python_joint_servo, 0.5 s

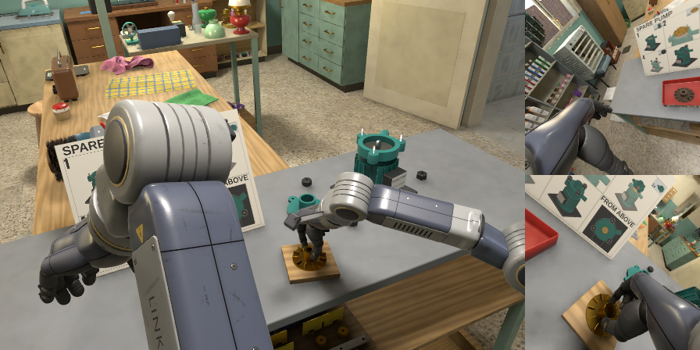R joints -23 7 12 93 -29 -75 50, 481 -205 43, 0 0 -100, 79 -62 0, 13, tips 15 27 124, 15 67 125, 6 43 74, -10 41 66, -21 39 59. L joints 50 66 -56 107 47 -99 35, 513 241 329, 0 0 -100, -100 -3 0, 96, tips 15 12 123, 21 -106 124, 4 -106 125, -13 -107 122, -28 -104 102. Torso joints 662. Base. Camera 224 432 667, 42 -73 -53, -88 -47 -4
right.servo_j([-0.397, 0.114, 0.210, 1.624, -0.512, -1.304, 0.879])
right.gripper.move(0.013)
right.move_thumb(0.015, 0.027, 0.124)
right.move_index(0.015, 0.067, 0.125)
right.move_middle(0.006, 0.043, 0.074)
right.move_ring(-0.010, 0.041, 0.066)
right.move_little(-0.021, 0.039, 0.059)
left.servo_j([0.868, 1.147, -0.970, 1.869, 0.813, -1.728, 0.605])
left.gripper.move(0.096)
left.move_thumb(0.015, 0.012, 0.123)
left.move_index(0.021, -0.106, 0.124)
left.move_middle(0.004, -0.106, 0.125)
left.move_ring(-0.013, -0.107, 0.122)
left.move_little(-0.028, -0.104, 0.102)
torso.move(0.662)
base.move(0.000, 0.000, 0.000)

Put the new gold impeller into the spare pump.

right.servo_j([-0.379, 0.126, 0.219, 1.694, -0.492, -1.360, 0.805])
right.gripper.move(0.000)
right.move_thumb(0.017, 0.049, 0.117)
right.move_index(0.018, 0.045, 0.118)
right.move_middle(0.007, 0.043, 0.069)
right.move_ring(-0.010, 0.041, 0.061)
right.move_little(-0.021, 0.040, 0.054)
left.servo_j([0.869, 1.147, -0.970, 1.870, 0.813, -1.729, 0.606])
